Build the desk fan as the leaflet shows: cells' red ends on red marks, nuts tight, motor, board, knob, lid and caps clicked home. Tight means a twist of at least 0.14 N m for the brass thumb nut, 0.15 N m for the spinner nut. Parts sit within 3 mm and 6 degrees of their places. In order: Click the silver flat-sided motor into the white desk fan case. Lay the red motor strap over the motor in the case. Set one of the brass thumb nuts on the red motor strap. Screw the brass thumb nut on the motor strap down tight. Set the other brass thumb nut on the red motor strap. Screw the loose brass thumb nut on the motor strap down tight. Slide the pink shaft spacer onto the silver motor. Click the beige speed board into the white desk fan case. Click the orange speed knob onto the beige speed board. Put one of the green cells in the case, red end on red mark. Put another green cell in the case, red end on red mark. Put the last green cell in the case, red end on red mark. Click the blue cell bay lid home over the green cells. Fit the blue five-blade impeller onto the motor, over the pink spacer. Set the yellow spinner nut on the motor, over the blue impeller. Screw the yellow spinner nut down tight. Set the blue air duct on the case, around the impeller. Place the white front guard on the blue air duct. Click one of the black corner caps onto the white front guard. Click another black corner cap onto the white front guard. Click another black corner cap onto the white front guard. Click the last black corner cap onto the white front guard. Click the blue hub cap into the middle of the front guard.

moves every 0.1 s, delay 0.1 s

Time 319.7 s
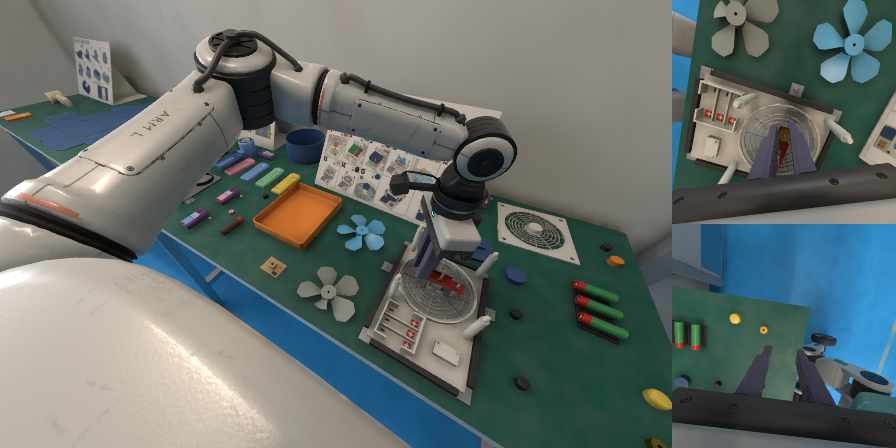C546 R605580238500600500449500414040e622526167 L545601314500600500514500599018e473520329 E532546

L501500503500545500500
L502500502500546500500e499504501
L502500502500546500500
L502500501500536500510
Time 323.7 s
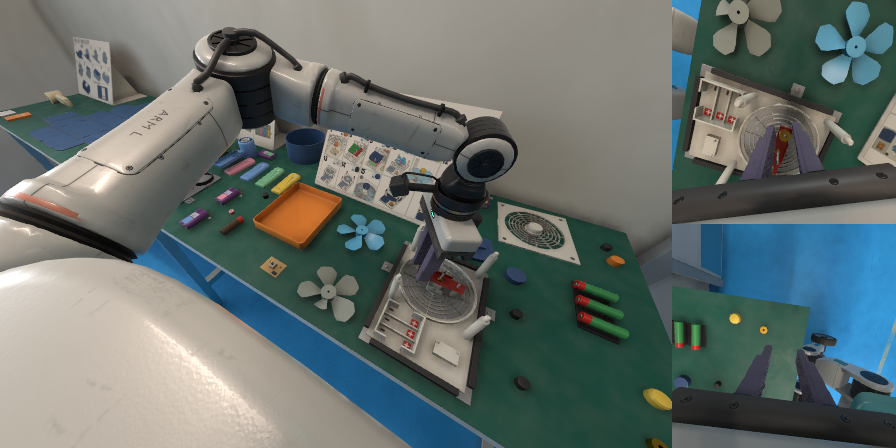C546 R605580238500600500449500414040e622526167 L545601313500600500502500600028e473519329 E532546

hold
hold
hold
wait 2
L500500501501520500500
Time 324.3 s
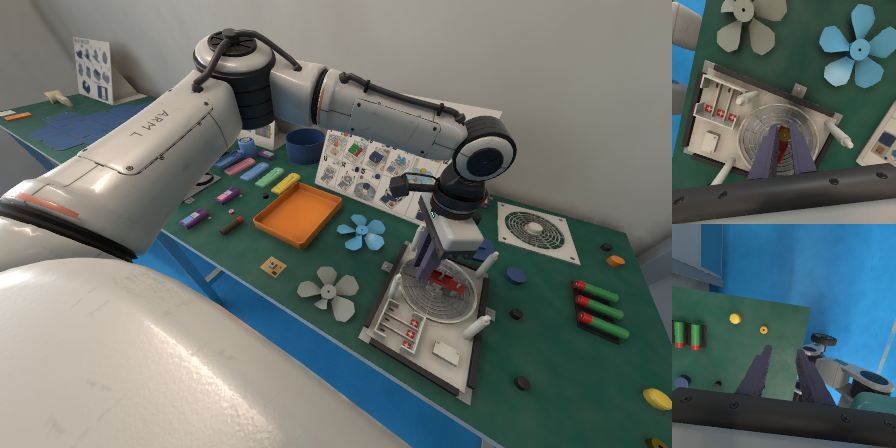C546 R605580238500600500449500414040e622526167 L545601313500600500501500600018e473520329 E532546

L500500502501539500500
L501500503500546500500e500504501
L500500499500483500500
hold
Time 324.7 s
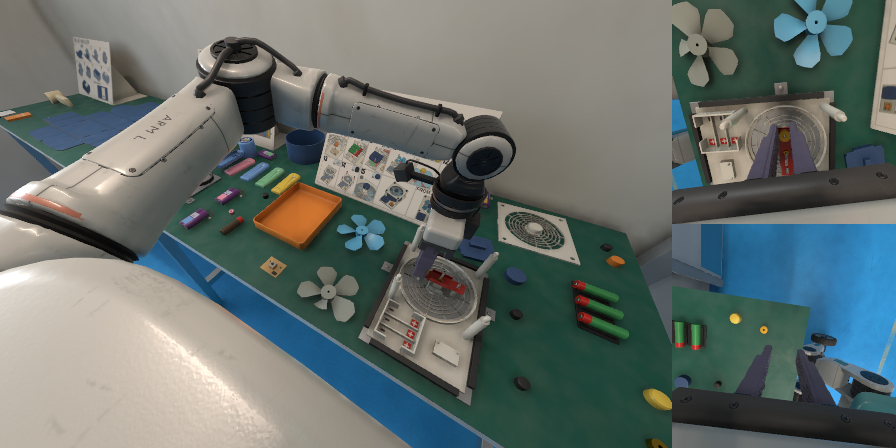C546 R605580238500600500449500414040e622526166 L545601314500600500544500590018e473521329 E532546

hold
hold
hold
L501500501500517500500
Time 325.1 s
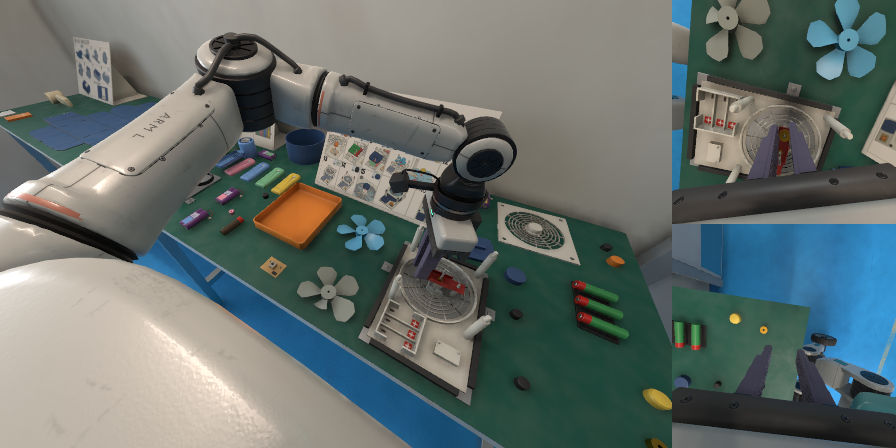C546 R605580238500600500449500414040e622526166 L545601314500600500514500599017e473520329 E532546

L501500502499534500500
L501500502499541500500e499504501
L501500502500539500500
L501500501501525500500
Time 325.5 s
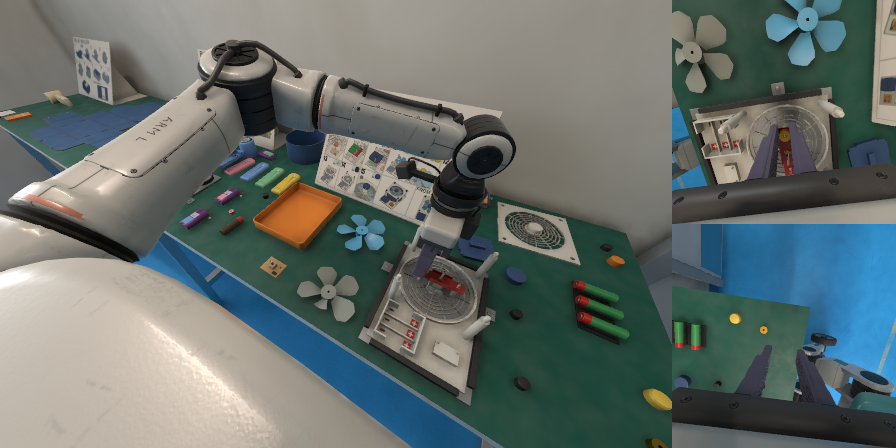C546 R605580238500600500449500414040e622526166 L545601314500600499558501581018e473522329 E532546

hold
hold
hold
E493500
E472500
